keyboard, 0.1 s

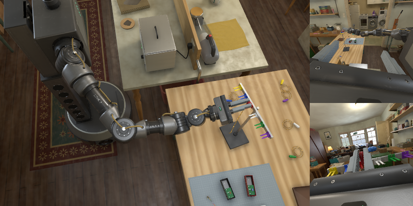R 348 885 421, 94 -30 17, 17 -2 -99, 12. L -115 724 1080, 28 11 -95, -93 28 -24, 110. Base. Camera 1263, -2 90 43, 100 2 0

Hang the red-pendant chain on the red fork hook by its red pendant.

R> d2 f2 w1 x12
